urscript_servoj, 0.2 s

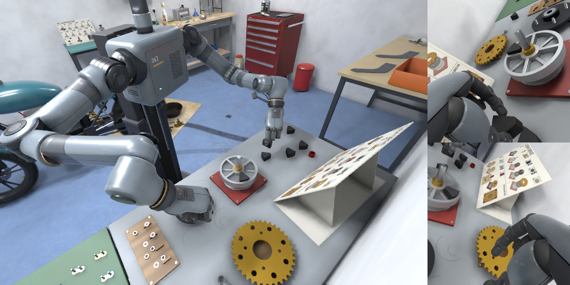R joints -8 78 10 110 96 -62 -28, 500 -420 190, 0 0 -100, 77 64 1, 20, tips 17 21 124, 26 72 125, 6 44 75, -13 40 66. L joints 33 33 -34 103 62 -71 -23, 562 40 111, 1 -4 -100, -33 94 -4, 11, tips 16 -28 124, 25 -67 125, 6 -45 66, -13 -42 59. Torso joints 733. Base. Camera 689 -622 668, -39 65 -66, 88 47 -6
servoj([-0.1382, 1.3622, 0.1762, 1.9273, 1.6787, -1.0904, -0.4814]) # right
rq_move(201) # right
set_thumb([0.017, 0.021, 0.124]) # right
set_index([0.026, 0.072, 0.125]) # right
set_middle([0.006, 0.044, 0.075]) # right
set_ring([-0.013, 0.040, 0.066]) # right
servoj([0.5757, 0.5679, -0.5988, 1.7970, 1.0890, -1.2428, -0.3938]) # left
rq_move(225) # left
set_thumb([0.016, -0.028, 0.124]) # left
set_index([0.025, -0.067, 0.125]) # left
set_middle([0.006, -0.045, 0.066]) # left
set_ring([-0.013, -0.042, 0.059]) # left
set_torso([0.733])
set_base([0.000, 0.000, 0.0000])

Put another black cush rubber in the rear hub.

servoj([-0.1394, 1.3621, 0.1772, 1.9278, 1.6786, -1.0899, -0.4815]) # right
set_index([0.025, 0.072, 0.125]) # right
set_middle([0.006, 0.044, 0.074]) # right
servoj([0.5628, 0.5141, -0.6513, 1.8684, 0.8907, -1.2305, -0.1319]) # left
rq_move(255) # left
set_thumb([0.017, -0.036, 0.122]) # left
set_index([0.024, -0.059, 0.124]) # left
set_ring([-0.013, -0.041, 0.059]) # left
set_base([0.000, 0.000, 0.0001])
